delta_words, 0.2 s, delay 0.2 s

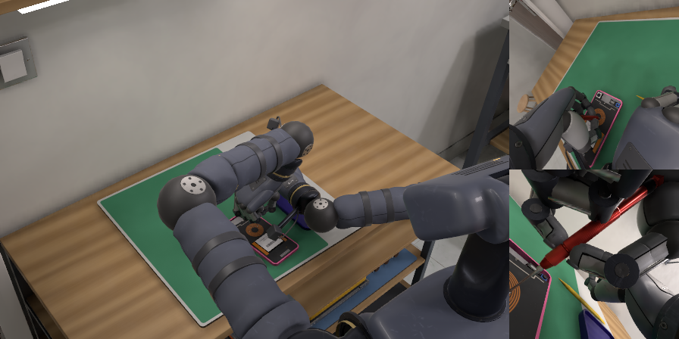R 45 961 1072, -26 64 73, -52 -72 45, 0, tips 35 65 102, 21 42 64, 5 40 64, -10 38 59, -22 38 55. L 31 951 923, 19 98 2, 95 -19 26, 0, tips 17 -36 106, 19 -57 108, 6 -45 63, -11 -43 56, -22 -42 51. Base. Camera 1796, 2 66 75, 100 -2 0

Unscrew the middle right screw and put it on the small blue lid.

R right 0t500500500i500500501m500500500r500500500l500500500 L left 1 up 4 cw 15 close 1t500494497i501504498m500500500r500500500l500500500 B500500500
